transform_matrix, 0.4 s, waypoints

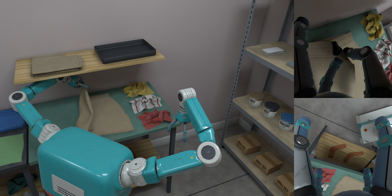R 390 -353 1009, 0 1 -100, -48 88 1, 126, tips 0 -73 123, 72 0 123, 0 72 123, -72 0 123. L 594 497 949, 76 -21 -61, 59 -15 79, 0, tips 0 8 121, 75 0 122, 0 -5 119, -75 0 122. Base. Camera -568 -646 1858, 74 39 -55, 47 -88 0
right matrix: -0.877 -0.480 -0.001 0.390 -0.480 0.877 0.006 -0.353 -0.002 0.006 -1.000 1.009; gripper: 0.126; thumb: 0.000 -0.073 0.123; index: 0.072 0.000 0.123; middle: 0.000 0.072 0.123; ring: -0.072 0.000 0.123
left matrix: 0.257 0.591 0.764 0.594 0.966 -0.152 -0.208 0.497 -0.007 0.792 -0.610 0.949; gripper: 0.000; thumb: 0.000 0.008 0.121; index: 0.075 0.000 0.122; middle: 0.000 -0.005 0.119; ring: -0.075 0.000 0.122
base: 0.000 0.000 0.000

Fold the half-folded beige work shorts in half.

right matrix: -0.875 -0.484 -0.002 0.392 -0.484 0.875 0.006 -0.351 -0.001 0.006 -1.000 1.009
left matrix: 0.258 0.591 0.764 0.597 0.966 -0.152 -0.208 0.494 -0.007 0.792 -0.610 0.950; thumb: 0.000 -0.003 0.114; index: 0.076 0.000 0.121; middle: 0.000 0.009 0.110
base: 0.000 0.000 0.002
